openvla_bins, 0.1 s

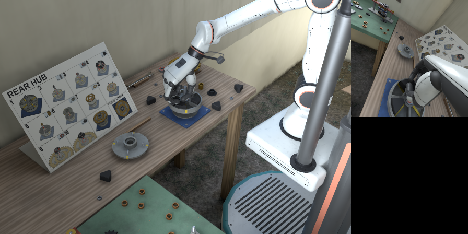R 19 -58 1447, 3 78 62, -89 30 -34, 0, tips 25 54 154, 26 82 157, 9 62 105, -14 57 94, -30 55 84. Base. Camera 957, -1 -77 -64

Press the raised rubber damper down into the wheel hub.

129 125 125 132 135 135 43 128 122 129 128 134 128 128 128 128 128 128 128 128 128 128 128 128 128
